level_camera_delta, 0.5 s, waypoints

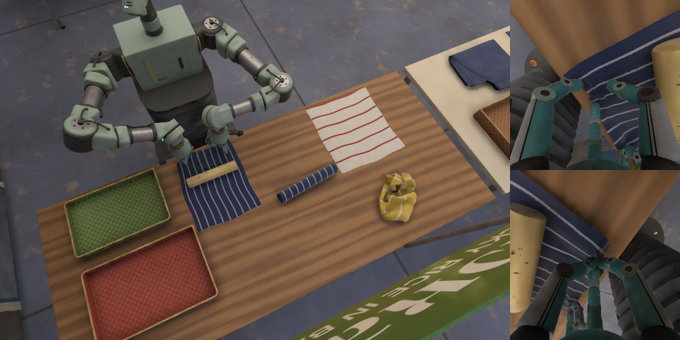R -297 1165 520, 0 100 0, -35 0 94, 0, tips 0 -3 146, 5 9 147, -7 2 141. L -145 1177 590, 0 100 0, 47 0 -88, 41, tips 0 29 146, 25 -15 147, -25 -14 147. Base. Camera 1203, 0 93 37, 100 -1 0

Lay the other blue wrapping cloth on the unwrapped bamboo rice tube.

R500500500500500500517t500522485i475480478m515494490 L500512498500498500501t500500500i501500500m500500500 B500500500
